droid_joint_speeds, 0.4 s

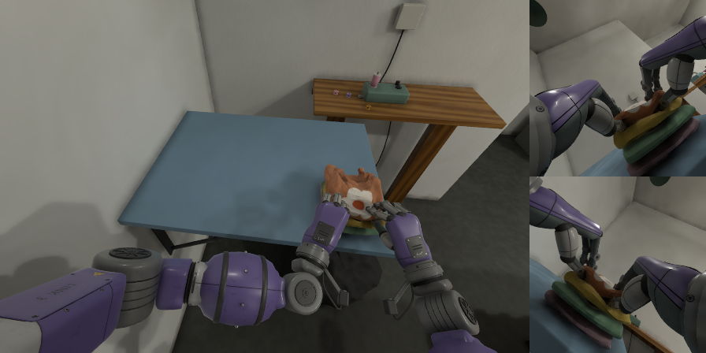R joints 8 17 2 99 -36 25 50, 493 -202 75, 84 28 -46, 42 21 88, 4, tips 16 33 125, 22 53 126, 6 52 127, -13 48 121. L joints 59 13 -93 88 -70 -67 106, 494 -118 85, 85 -26 -45, -41 20 -89, 4, tips 15 -34 125, 21 -53 126, 4 -52 127, -13 -47 122. Torso joints 460. Base. Head 8 48. Camera 151 11 545, 66 9 -74, 14 -99 0

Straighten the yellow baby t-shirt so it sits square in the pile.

[-0.07, 0.00, 0.02, 0.06, 0.01, 0.01, -0.01, 1.00, 0.000, 0.000, 0.000, 0.000, 0.000, 0.000, 0.000, 0.000, 0.000, 0.000, 0.000, 0.000, -0.04, 0.01, -0.01, 0.06, -0.02, -0.03, -0.04, 1.00, 0.000, 0.000, 0.000, 0.000, 0.000, 0.000, 0.000, 0.000, 0.000, 0.000, 0.000, 0.000, 0.000, 0.000, 0.000, 0.000, 0.00, 0.00]
